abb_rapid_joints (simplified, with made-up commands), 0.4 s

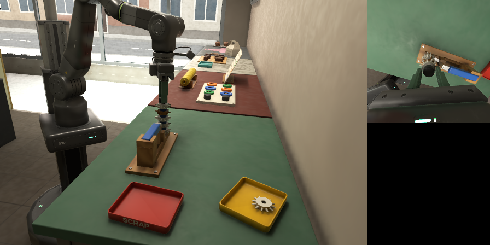R joints -31 33 67 0 80 -41, 555 221 1011, 0 0 -100, 95 -31 0, 36. Torso joints 377. Base. Camera 1307 -181 1277, -77 50 -38, 53 85 4
MoveAbsJ [-31.0,32.7,67.2,0.0,80.0,-41.0], v10, fine, tool0;
g_MoveTo 35.6;
Set_torso [377.0];
Set_base [0.0,0.0,0.0];

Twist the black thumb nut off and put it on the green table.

MoveAbsJ [-30.9,32.7,67.1,0.0,80.2,11.0], v10, fine, tool0;
